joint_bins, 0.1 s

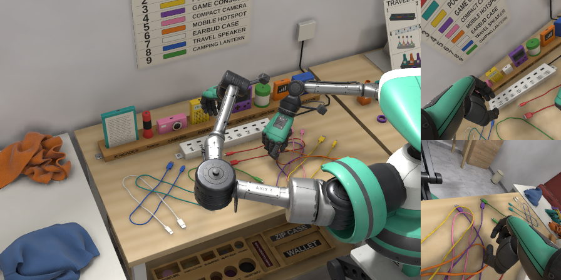R joints 94 4 -94 57 122 -71 -76, 503 112 40, 0 -1 -100, -51 86 -1, 7, tips 17 31 106, 18 63 108, 6 43 74, -10 40 66, -22 39 60. L joints 108 64 -87 103 71 -70 41, 588 277 195, 0 1 -100, -100 0 0, 24, tips 15 -28 124, 21 -66 126, 4 -67 125, -12 -67 122, -28 -69 109. Torso joints 201. Base. Camera -632 865 1324, 67 -30 -67, -41 -91 1

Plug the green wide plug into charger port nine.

125 127 128 124 127 129 125 19 128 128 128 128 128 128 128 128 128 128 128 128 128 128 128 128 128 128 128 128 128 128 64 128 128 128 128 128 128 128 128 128 128 128 128 128 128 128 128 128 128 128
